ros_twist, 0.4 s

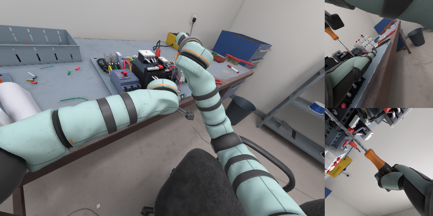R 742 -374 231, 45 -89 5, 88 45 15, 0, tips 31 65 77, 15 33 53, 5 34 54. L 623 -300 6, 10 -32 -94, -76 58 -28, 25, tips 47 -87 63, 22 -121 81, 3 -129 86. Base. Head -28 15. Camera 349 -45 313, 60 -45 -66, -41 -88 24

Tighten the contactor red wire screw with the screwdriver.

right_twist: {linear: {x: 0.057, y: 0.056, z: 0.000}, angular: {x: -0.01, y: 0.02, z: 1.52}}
right_gripper: {position: 0.000}
right_thumb: {thumb_x: 0.000, thumb_y: 0.000, thumb_z: 0.000}
right_index: {index_x: 0.000, index_y: 0.000, index_z: 0.000}
right_middle: {middle_x: 0.000, middle_y: 0.000, middle_z: 0.000}
left_twist: {linear: {x: -0.002, y: -0.001, z: 0.002}, angular: {x: 0.00, y: 0.00, z: 0.00}}
left_gripper: {position: 0.025}
left_thumb: {thumb_x: 0.000, thumb_y: 0.000, thumb_z: 0.000}
left_index: {index_x: 0.000, index_y: 0.000, index_z: 0.000}
left_middle: {middle_x: 0.000, middle_y: 0.000, middle_z: 0.000}
cmd_vel: {linear: {x: 0.000, y: 0.000}, angular: {z: 0.000}}
head: {pan: 0.00, tilt: 0.00}
